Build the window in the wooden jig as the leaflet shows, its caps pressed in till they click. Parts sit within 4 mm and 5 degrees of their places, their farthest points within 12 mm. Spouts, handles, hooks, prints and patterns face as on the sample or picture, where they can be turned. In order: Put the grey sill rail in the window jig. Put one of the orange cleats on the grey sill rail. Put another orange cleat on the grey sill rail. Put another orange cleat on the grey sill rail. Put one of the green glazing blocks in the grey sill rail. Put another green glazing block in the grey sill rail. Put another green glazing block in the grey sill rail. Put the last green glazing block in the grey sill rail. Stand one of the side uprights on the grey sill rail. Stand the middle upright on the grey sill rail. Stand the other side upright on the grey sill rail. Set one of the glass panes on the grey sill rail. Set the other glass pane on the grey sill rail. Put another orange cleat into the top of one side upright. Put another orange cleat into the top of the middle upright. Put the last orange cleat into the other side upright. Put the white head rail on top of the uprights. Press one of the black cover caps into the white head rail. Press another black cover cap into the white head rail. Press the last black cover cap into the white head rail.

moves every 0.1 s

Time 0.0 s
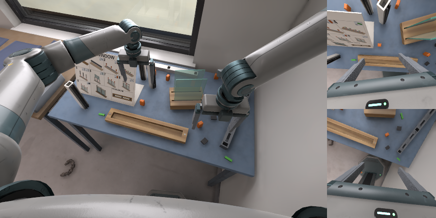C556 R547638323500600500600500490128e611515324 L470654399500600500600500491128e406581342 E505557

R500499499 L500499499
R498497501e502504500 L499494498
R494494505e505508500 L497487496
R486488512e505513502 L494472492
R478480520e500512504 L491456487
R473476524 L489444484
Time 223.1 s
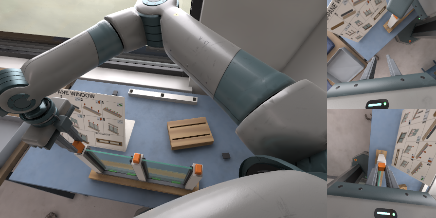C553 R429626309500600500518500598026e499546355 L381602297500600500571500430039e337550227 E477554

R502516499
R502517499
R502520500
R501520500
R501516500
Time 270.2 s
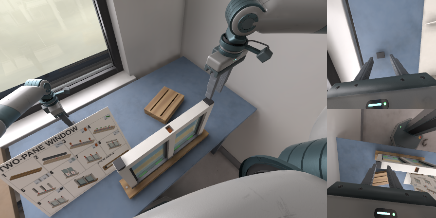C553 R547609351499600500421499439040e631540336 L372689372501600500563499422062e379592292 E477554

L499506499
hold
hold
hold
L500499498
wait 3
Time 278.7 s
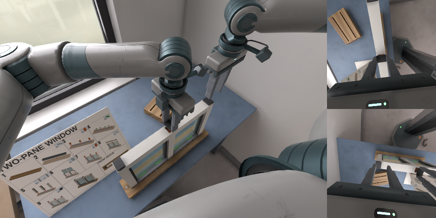C553 R546609351500600500421500439040e630539337 L506620325499600499561500421035e422558322 E477554

L499515498
L499517499
L500517499
L500516499
L500511498
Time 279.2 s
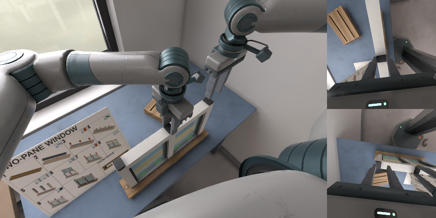C553 R546609351500600500421500439040e630539337 L506626325499600499561500421035e422561322 E477554

hold
hold
hold
L499500499
L499492499
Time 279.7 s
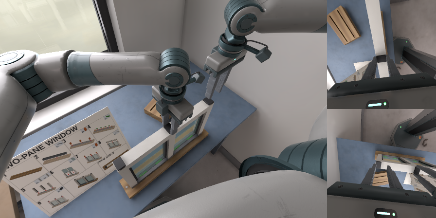C553 R546609351500600500421500439040e630539338 L506626326499600499561500421035e422561322 E477554

L499490499
hold
hold
L499495498501500500500
hold
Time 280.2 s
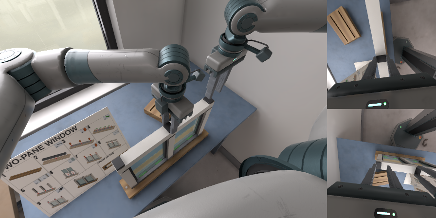C553 R546609351500600500421500439040e630539337 L506624325499600499561500421035e422560322 E477554

hold
L500498499
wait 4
L500499498
L500501498
L500503498
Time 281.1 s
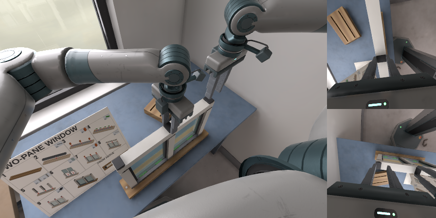C553 R546609351500600500421500439040e630539337 L506624325499600499561500421035e422560322 E477554

L500504498
hold
hold
hold
hold
L499501498
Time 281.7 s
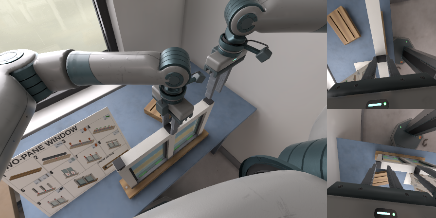C553 R546609351500600500421500439040e630539337 L506625325499600499561500421035e422561322 E477554

L499504498
L499506498
L499507499
hold
hold
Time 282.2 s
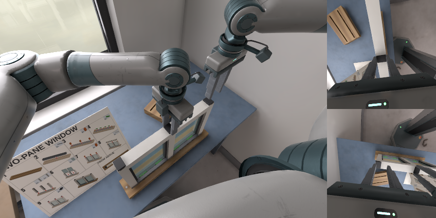C553 R546609351500600500421500439040e630539338 L506626325499600499561500421035e422562322 E477554

hold
L499504498
L499500498
hold
L499500498500500500513
hold
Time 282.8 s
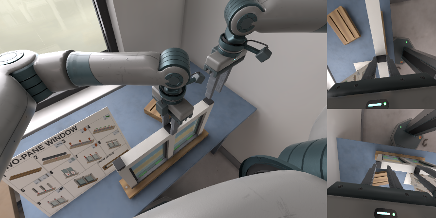C553 R546609351500600500421499439040e630539337 L506626325499600499561500421046e422561321 E477554

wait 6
L499499499
hold
hold
L499493499
L500485498501500499500
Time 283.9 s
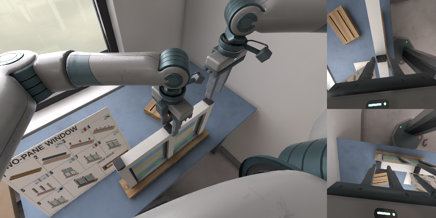C553 R546609351500600500421500439040e630539337 L506626325499600499561500421048e422561321 E477554

L502470492
L506457484
L510447474
Re501501500 L513443466500500500532e517458504
L514448465e519456503
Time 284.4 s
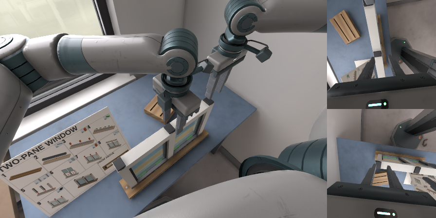C553 R546609351500600500421500439040e630539337 L509610319500600500561500421065e425552323 E477554

L512456468
L509468475
L505477482e508474499
L503486488e504477499
L502491492e503477498
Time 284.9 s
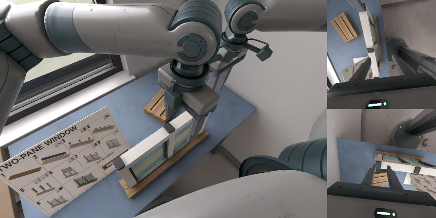C553 R546609351500600500421500439040e629539337 L512597310500600500561500421080e429538323 E477554

L501495495
L500497496
hold
hold
hold
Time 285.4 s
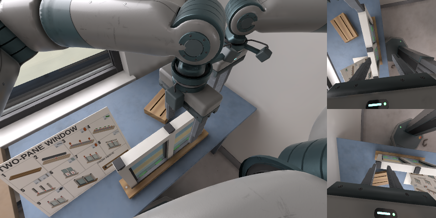C553 R546609351500600500421500439040e629539337 L513596309500600500561500421080e429534322 E477554

hold
hold
hold
hold
hold
